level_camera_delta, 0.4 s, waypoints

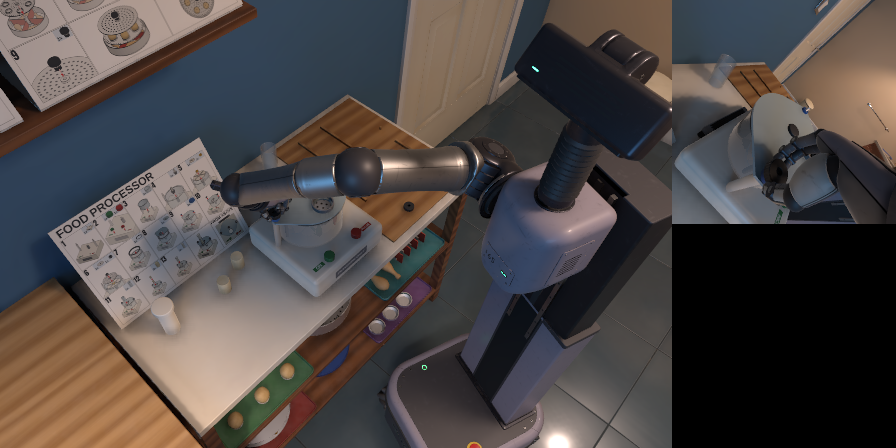R -144 1043 824, 0 100 0, 69 0 73, 23, tips 12 21 104, 20 57 105, 5 56 105, -9 37 47. Base. Camera 1257, 0 80 61, 100 0 0

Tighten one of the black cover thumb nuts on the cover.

R499500502500466501503t500498500i500501500m500502500r500500500 B500500500
